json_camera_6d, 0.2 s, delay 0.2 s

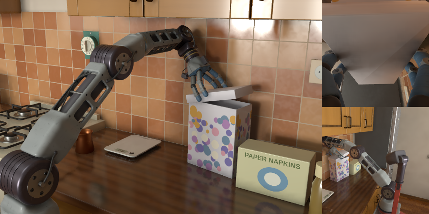R 195 -55 1352, 46 86 -20, 68 -20 70, 115, tips 18 -66 147, 18 65 147, -18 65 147, -18 -65 147. Base. Camera 599, 0 -96 -27
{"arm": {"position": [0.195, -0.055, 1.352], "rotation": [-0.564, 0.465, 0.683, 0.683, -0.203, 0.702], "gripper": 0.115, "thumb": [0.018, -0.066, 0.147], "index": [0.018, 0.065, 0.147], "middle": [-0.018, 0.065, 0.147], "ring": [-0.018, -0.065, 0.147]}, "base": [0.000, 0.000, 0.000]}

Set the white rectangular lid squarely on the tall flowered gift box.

{"arm": {"position": [0.200, -0.036, 1.353], "rotation": [-0.627, 0.331, 0.706, 0.684, -0.201, 0.701], "gripper": 0.100, "thumb": [0.018, -0.058, 0.149], "index": [0.018, 0.053, 0.150], "middle": [-0.018, 0.052, 0.150], "ring": [-0.018, -0.052, 0.150]}, "base": [0.000, 0.000, 0.000]}
